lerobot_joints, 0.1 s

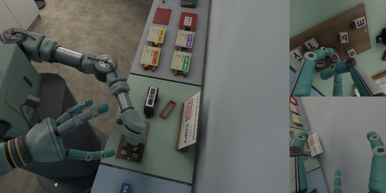R joints 2 114 38 140 -121 43 -53, 430 -220 528, 88 43 -20, 47 -82 32, 142, tips 0 -82 147, 71 41 147, -71 41 147. L joints 79 -10 -93 63 -142 113 117, 507 -93 34, 3 17 -99, 16 97 17, 29, tips 0 -28 102, 17 -10 146, -17 -9 147. Torso joints 349. Camera 526 -412 959, 3 51 -86, 100 -6 0
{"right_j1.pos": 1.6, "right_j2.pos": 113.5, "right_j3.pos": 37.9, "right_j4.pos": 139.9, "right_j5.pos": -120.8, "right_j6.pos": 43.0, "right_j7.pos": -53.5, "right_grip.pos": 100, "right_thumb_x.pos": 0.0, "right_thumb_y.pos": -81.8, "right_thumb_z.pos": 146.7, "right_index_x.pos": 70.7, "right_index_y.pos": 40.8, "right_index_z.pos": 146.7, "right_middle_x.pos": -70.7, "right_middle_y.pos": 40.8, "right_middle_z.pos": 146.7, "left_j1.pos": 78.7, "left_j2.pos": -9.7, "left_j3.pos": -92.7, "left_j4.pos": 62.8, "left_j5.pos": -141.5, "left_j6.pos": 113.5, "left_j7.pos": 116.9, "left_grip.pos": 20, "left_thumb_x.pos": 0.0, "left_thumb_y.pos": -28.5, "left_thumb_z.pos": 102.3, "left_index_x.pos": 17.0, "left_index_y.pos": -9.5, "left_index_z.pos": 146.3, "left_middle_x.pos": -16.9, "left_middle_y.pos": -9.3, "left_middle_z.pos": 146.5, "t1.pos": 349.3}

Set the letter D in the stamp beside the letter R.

{"right_j1.pos": 1.6, "right_j2.pos": 113.5, "right_j3.pos": 37.9, "right_j4.pos": 139.9, "right_j5.pos": -120.8, "right_j6.pos": 43.0, "right_j7.pos": -53.5, "right_grip.pos": 100, "right_thumb_x.pos": 0.0, "right_thumb_y.pos": -81.8, "right_thumb_z.pos": 146.7, "right_index_x.pos": 70.7, "right_index_y.pos": 40.8, "right_index_z.pos": 146.8, "right_middle_x.pos": -70.7, "right_middle_y.pos": 40.8, "right_middle_z.pos": 146.8, "left_j1.pos": 79.3, "left_j2.pos": -9.2, "left_j3.pos": -92.5, "left_j4.pos": 63.6, "left_j5.pos": -141.2, "left_j6.pos": 113.8, "left_j7.pos": 116.5, "left_grip.pos": 10, "left_thumb_x.pos": 0.0, "left_thumb_y.pos": -28.3, "left_thumb_z.pos": 102.0, "left_index_x.pos": 10.2, "left_index_y.pos": -9.2, "left_index_z.pos": 143.8, "left_middle_x.pos": -9.4, "left_middle_y.pos": -8.5, "left_middle_z.pos": 143.9, "t1.pos": 349.3}
